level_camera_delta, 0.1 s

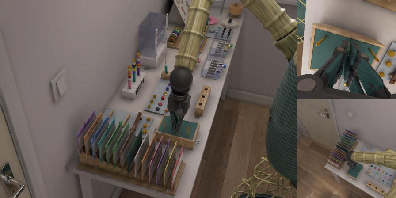R 129 994 1046, 0 100 0, -94 0 33, 4. Base. Camera 1091, 1 64 77, 100 -1 0

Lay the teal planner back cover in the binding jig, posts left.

R500502499500500500496 B500500500
